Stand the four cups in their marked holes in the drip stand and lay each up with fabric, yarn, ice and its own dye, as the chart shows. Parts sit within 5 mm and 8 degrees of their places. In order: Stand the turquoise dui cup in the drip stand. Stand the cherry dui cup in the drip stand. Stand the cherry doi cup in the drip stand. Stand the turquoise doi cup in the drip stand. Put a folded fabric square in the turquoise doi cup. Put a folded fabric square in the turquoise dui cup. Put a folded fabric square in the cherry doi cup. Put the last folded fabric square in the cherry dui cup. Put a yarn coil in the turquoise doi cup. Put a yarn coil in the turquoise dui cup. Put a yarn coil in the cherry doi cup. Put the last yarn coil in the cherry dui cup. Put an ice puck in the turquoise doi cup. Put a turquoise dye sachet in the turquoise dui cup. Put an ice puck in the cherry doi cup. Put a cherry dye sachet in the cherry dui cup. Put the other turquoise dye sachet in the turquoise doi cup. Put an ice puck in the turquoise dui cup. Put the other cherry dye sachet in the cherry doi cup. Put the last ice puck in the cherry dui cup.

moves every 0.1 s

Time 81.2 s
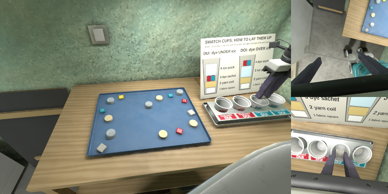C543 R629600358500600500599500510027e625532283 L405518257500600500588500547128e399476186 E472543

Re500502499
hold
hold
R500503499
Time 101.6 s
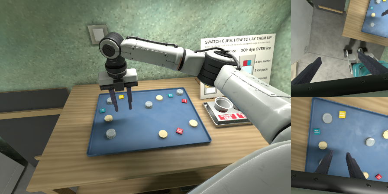C543 R472604345501600499597499522046e544547329 L405518257500600500588500547128e399476186 E472543

R458508497501486501500
R468508498501490501500
R478507499501495501500e480497495
R487506499
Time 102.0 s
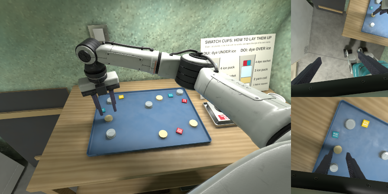C543 R457608343501600500593499538046e530546326 L405518257500600500588500547128e399476186 E472543

R494503500
hold
hold
hold
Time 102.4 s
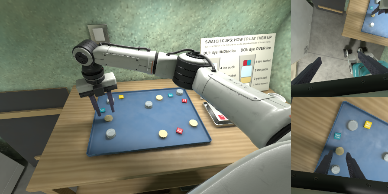C543 R456608343500600500593500538046e528546326 L405518257500600500588500547128e399476186 E472543

R501506500
R501512500
R501518500
R501522500
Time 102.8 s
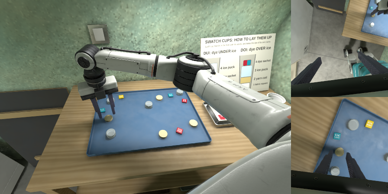C543 R456613343500600500593500538046e529549326 L405518257500600500588500547128e399476186 E472543

R501519499
R500512499
R500505500
R500502500
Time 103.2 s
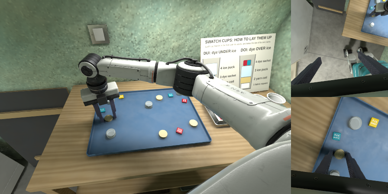C543 R456619343500600500593500538046e529552325 L405518257500600500588500547128e399476186 E472543

hold
R500500500500500500485
hold
hold
hold
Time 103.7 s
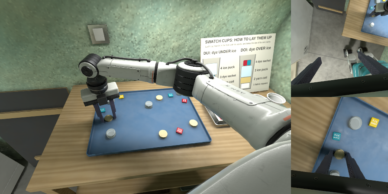C543 R456619343500600500593500538035e529552325 L405518257500600500588500547128e399476186 E472543

hold
hold
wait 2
R503495501
R508489501
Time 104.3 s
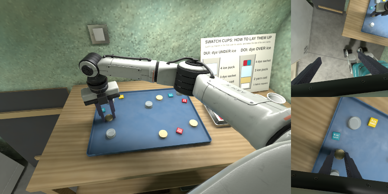C543 R457617343500600500593500538035e530551325 L405518257500600500588500547128e399476186 E472543

R518485502
R529483503
R542482504499501500500
R552483505e550492508
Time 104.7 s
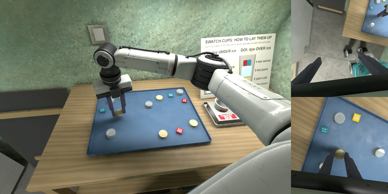C543 R472610345499600501593500537035e543549329 L405518257500600500588500547128e399476186 E472543

R559484505499501499500
R562486505499502499500
R563488505499502499500
R564489506499502499500
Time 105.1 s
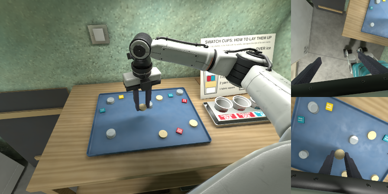C543 R498604347499600501594500535035e568547329 L405518257500600500588500547128e399476186 E472543

R564490506499502499500
R564490506499502499500e554490481
R564491506499502499500e552487477
R564491506499503499500e547490474
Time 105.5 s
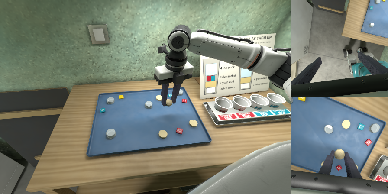C543 R523600349500600500595500532035e592543320 L405518257500600500588500547128e399476186 E472543

R564492506e545492470
R564493506500502499500
R563494506500503500500
R563494506
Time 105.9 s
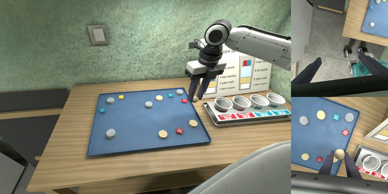C543 R554597352499600500596501528035e610539306 L405518257500600500588500547128e399476186 E472543

R564495506500502499500
R564495506500503499500
R564495506500503499500
R564496506500502499500
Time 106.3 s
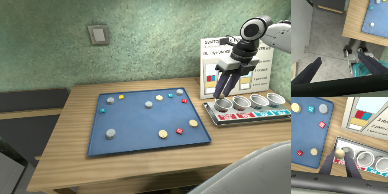C543 R579595354499600500597501525035e621535292 L405518257500600500588500547128e399476186 E472543

R564497506500502499500
R564497506500503499500
R564498506
R564499507500502499500e504501492
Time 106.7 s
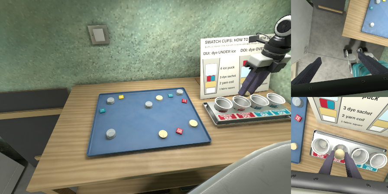C543 R610594357499600500598501522035e624533284 L405518257500600500588500547128e399476186 E472543

R565501507500502499500
R564502506500502499500
R560504506
R554506506501501498500
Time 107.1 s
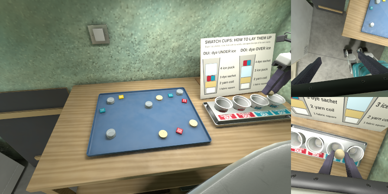C543 R637595359499600499598501519035e624534286 L405518257500600500588500547128e399476186 E472543

R544508505501501498500
R534509504
R521510503500501499500
R511510503
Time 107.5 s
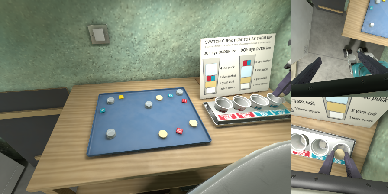C543 R650599360499600500598501518035e621535291 L405518257500600500588500547128e399476186 E472543

R504506502
R501502501
hold
hold
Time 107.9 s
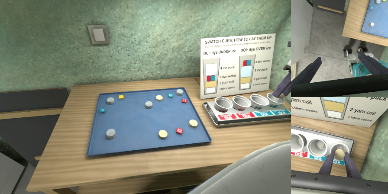C543 R651600361500600500598500518035e620536292 L405518257500600500588500547128e399476186 E472543

R499504500
R499508500
R499509500
R500507500500500500510
